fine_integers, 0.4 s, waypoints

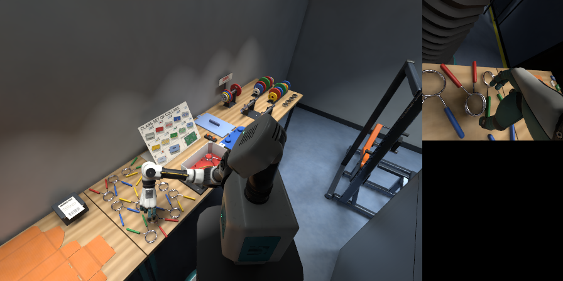R 378 -272 78, 11 4 -99, -15 99 3, 67, tips 15 6 124, 24 88 126, 6 88 125, -10 40 66, -21 39 60. Base. Camera 157 351 1099, -6 -75 -65, -100 4 5
37773,-27195,7838,-2226,30177,523,6721,1473,558,12441,2357,8781,12554,611,8777,12520,-999,3988,6586,-2148,3871,5994,0,0,0

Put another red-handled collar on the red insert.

37918,-27117,1698,-2362,30131,467,6722,1479,567,12444,2355,8798,12554,609,8794,12522,-1004,3983,6576,-2104,3920,5959,5,9,2
